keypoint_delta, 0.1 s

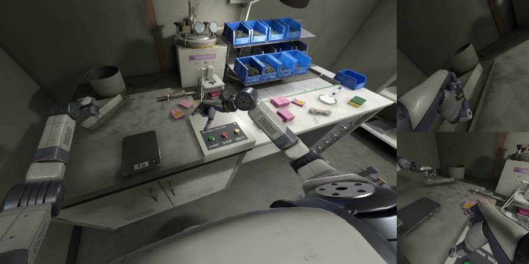R 6 427 433, -53 81 -25, -53 -8 84, 64, tips 16 -7 124, 15 101 125, 6 44 74, -10 40 66, -21 39 60. L -547 477 560, -3 92 39, 38 37 -85, 17, tips 18 -24 107, 17 -68 108, 6 -45 64, -10 -42 57, -22 -41 52. Base. Camera 1331, 0 76 65, 100 0 0

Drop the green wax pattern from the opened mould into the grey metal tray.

R500500500498500504503501496t500499500i500501500m500500500r500500499l500500500 L494518507492494513504505487t500497499i500505499m500500500r500501500l500500500 B500500500
